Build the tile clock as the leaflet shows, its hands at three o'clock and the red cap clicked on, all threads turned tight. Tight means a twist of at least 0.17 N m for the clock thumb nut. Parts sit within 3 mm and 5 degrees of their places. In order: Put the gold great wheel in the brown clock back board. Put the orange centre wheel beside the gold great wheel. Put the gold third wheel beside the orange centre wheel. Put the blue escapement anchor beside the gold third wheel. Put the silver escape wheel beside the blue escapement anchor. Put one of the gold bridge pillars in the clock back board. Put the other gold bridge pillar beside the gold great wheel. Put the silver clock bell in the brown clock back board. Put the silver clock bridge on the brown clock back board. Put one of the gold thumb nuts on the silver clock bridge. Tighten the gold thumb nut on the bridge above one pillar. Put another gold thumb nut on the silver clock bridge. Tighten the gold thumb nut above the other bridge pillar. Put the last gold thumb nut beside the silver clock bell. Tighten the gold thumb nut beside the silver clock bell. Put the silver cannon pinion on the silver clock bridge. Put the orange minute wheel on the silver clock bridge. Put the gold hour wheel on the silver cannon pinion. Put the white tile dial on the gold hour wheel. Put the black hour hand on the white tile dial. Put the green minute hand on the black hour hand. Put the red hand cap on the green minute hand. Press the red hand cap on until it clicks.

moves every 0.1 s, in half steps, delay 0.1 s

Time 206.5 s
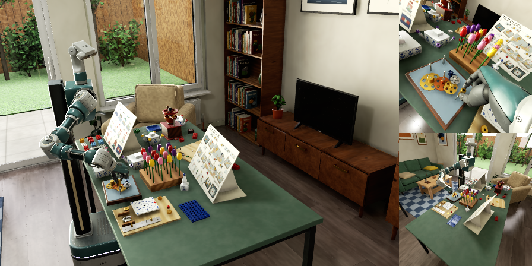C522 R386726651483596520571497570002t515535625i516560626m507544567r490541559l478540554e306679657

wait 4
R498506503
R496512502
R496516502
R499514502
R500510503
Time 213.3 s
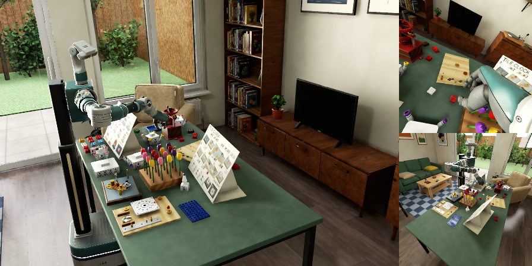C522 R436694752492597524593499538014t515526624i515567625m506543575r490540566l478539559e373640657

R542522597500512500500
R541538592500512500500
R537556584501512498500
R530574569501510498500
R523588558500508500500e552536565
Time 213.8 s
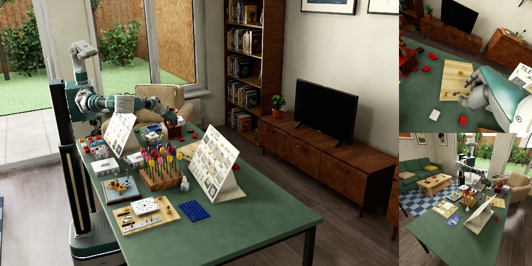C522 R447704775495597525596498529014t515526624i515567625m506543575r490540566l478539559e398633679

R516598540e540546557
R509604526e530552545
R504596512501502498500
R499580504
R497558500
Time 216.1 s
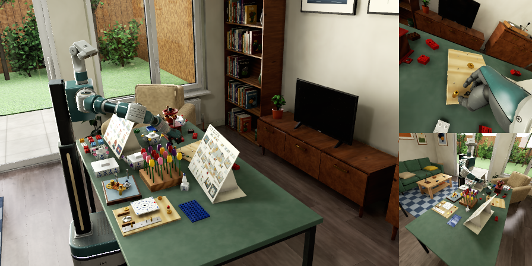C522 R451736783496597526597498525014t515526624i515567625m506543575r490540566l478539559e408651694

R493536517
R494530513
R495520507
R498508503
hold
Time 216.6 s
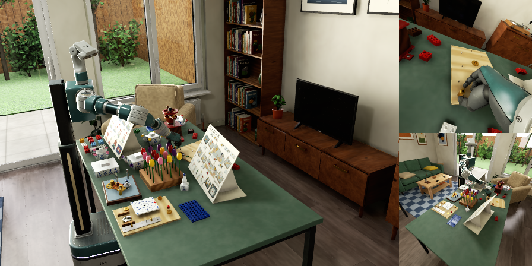C522 R450743786496597526597498525014t515526624i515567625m506543575r490540566l478539559e410656698

hold
R497498500
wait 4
Rt500505500i500495500
hold
Ri500495500
Rt500504500i501495500
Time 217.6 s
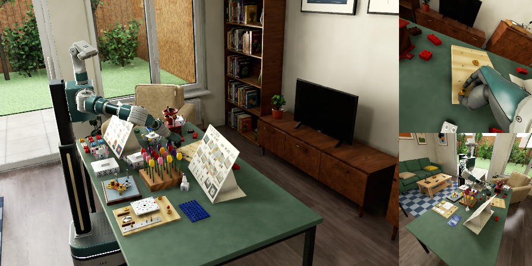C522 R450744786496597526597498525008t515530624i515563625m506543575r490540566l478539559e410656698

Ri501495500
Rt500503500i501495500
Rt500501499i500498499
Rt500505499i500494498m500500498r500500499l501501499
Rm500500497r500500497l501500497
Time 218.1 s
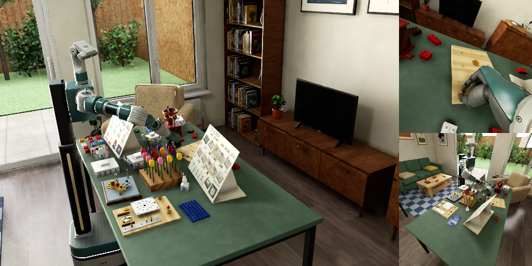C522 R450743786496597526597498525004t515532624i516559626m506543575r490540566l478539559e410656698

Rt500506499m500500497l501500497
Rm500500497r500500497
Ri501495498m500500497r500500497l500501498
Rm500500497
R497494500
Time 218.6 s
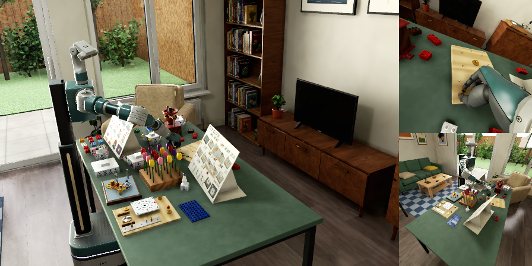C522 R450744786496597526597498525003t515533624i516558625m506544570r490540562l479539556e410656698

R499484502m500500497r500501499l500501498
R499466502
R499446502
R499424502t501506498r500501499e498452486
R499406502e498438486
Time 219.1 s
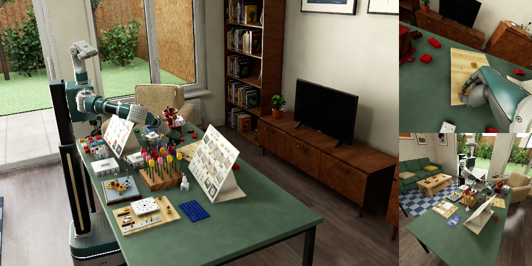C522 R450737786496597526597498525003t515533624i516558625m506544567r490541560l478541553e409653697

R499396502
R497392500
R499392502e487438484
R499392502e487438491
R499400502
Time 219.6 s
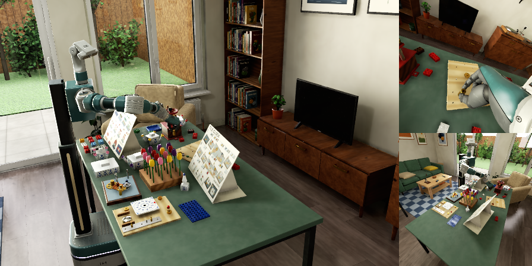C522 R450711786496596526597498525003t515533624i516558625m506544566r490541559l478541553e407637692

R498414503
R499436502
R499456502
R497476500
R497490500
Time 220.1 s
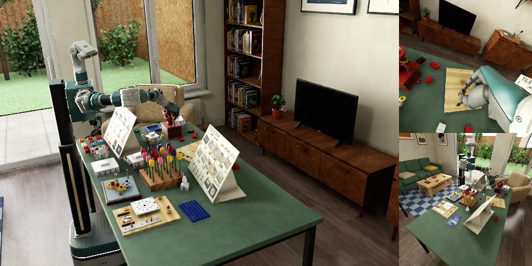C522 R450692786495597526597498526003t515533624i516558625m506544566r490541559l478541553e404628690

hold
hold
hold
B499499500
B497495501
B495490502
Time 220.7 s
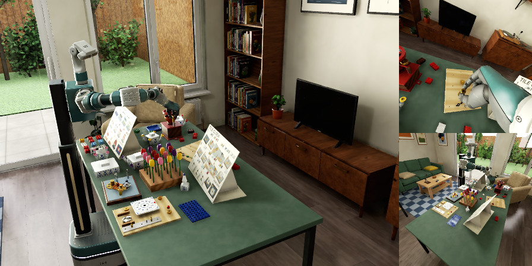C522 R450690786495597526597498526003t515533624i516558625m506544566r490541559l478541553e404627690

B493485503
B490480503
B487475503
R496498502 B485470504
B483466505
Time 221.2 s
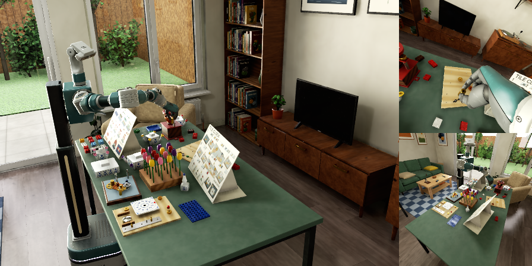C522 R449691778495597526596498526003t515533624i516558625m506544566r490541559l478541553e403627681

B481462507
B479458507
B478455507
B476452507
B475450508
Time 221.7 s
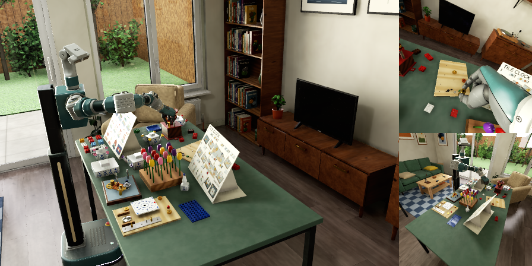C522 R445690759494597526596498529003t515533624i516558625m506544566r490541559l478541553e402627661

B474447509
B473446509
B472444509
B472444509
B472443509
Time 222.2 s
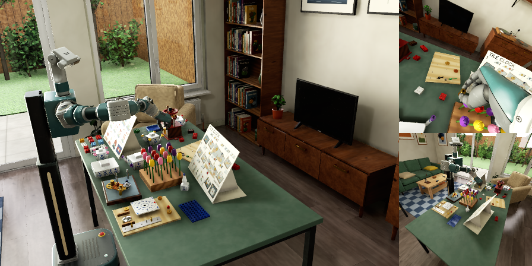C522 R441691733494597525595498532003t515533624i516558625m506544566r490541559l478541553e401627634

B472444509
B473444509
B473446509
B474447508
B475450508
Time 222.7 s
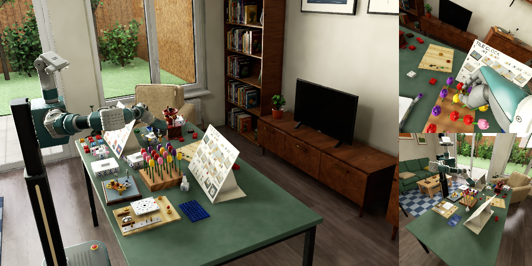C522 R437690705493597525594498535003t515533624i516558625m506544566r490541559l478541553e400627605

B476452508
B477455508
B479458507
B481462506
B484467505
